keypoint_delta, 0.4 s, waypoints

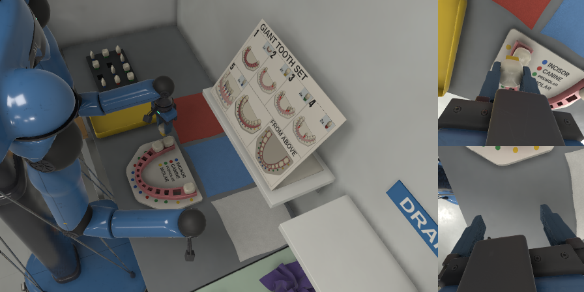R -2 1114 466, -12 93 34, 94 0 33, 94. L -94 1131 879, -1 100 1, 68 1 -73, 35. Base. Camera 1252, 9 81 58, 99 -10 0

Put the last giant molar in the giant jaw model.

R500500500500500500500500500 L539501355482500497522501500 B500500500
